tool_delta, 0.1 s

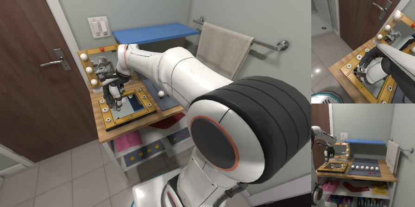R -208 472 455, -1 97 -25, -73 16 66, 26, tips 20 42 176, 33 89 177, 9 90 177, -15 61 79, -31 59 72. Base. Head -20 45. Camera 584, 0 71 71, 100 0 0

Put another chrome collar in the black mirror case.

R514505505497495483485t501508498i499496499m500495498r500500500l501500500 B500500500 E500500
